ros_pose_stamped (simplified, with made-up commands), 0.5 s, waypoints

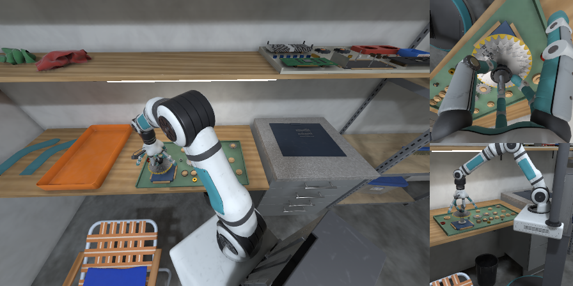R 598 96 142, 0 0 -100, 80 -60 0, 39, tips 0 -27 146, 102 -33 138, 16 22 147, -17 23 147, -101 -33 138. Base. Camera 8 139 781, 57 -42 -71, -59 -81 0
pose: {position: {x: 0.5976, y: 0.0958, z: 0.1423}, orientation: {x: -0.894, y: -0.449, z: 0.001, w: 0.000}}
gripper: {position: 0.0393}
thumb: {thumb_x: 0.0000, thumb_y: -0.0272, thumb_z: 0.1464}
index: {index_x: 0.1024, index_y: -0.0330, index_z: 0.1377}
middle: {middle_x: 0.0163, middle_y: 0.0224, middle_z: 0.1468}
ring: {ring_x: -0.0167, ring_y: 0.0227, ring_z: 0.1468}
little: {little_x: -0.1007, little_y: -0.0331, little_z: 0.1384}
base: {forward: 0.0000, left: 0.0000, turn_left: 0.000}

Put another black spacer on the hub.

pose: {position: {x: 0.5982, y: 0.0954, z: 0.1348}, orientation: {x: -0.893, y: -0.449, z: 0.003, w: 0.001}}
gripper: {position: 0.0408}
thumb: {thumb_x: 0.0000, thumb_y: -0.0283, thumb_z: 0.1465}
index: {index_x: 0.1025, index_y: -0.0329, index_z: 0.1376}
middle: {middle_x: 0.0168, middle_y: 0.0232, middle_z: 0.1467}
ring: {ring_x: -0.0167, ring_y: 0.0236, ring_z: 0.1467}
little: {little_x: -0.1009, little_y: -0.0333, little_z: 0.1383}
base: {forward: 0.0001, left: 0.0000, turn_left: 0.000}
